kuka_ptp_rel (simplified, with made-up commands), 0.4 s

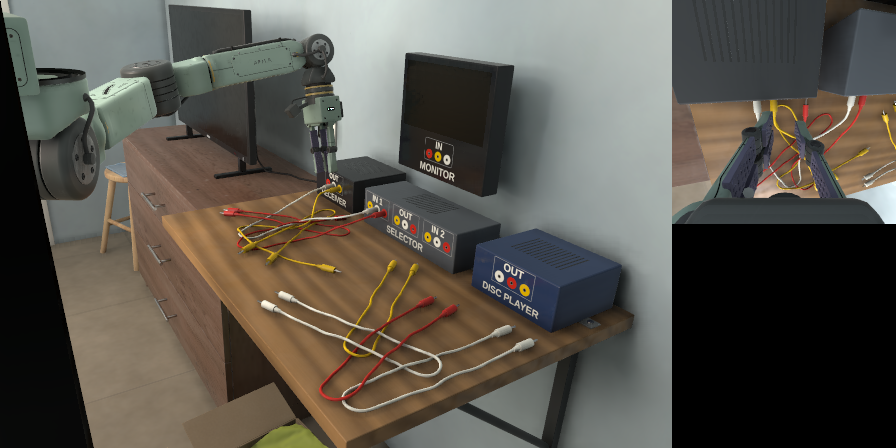R joints -56 95 83 63 -105 -97 -6, 813 210 110, 0 -24 -97, -6 -97 24, 28. Torso joints 620. Base. Camera 148 -783 458, 53 76 -38, 83 -56 2

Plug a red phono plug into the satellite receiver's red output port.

PTP_REL {A1 2.56, A2 3.41, A3 4.67, A4 13.25, A5 5.36, A6 3.08, A7 -13.07}
SET_torso({t1 -1.1})
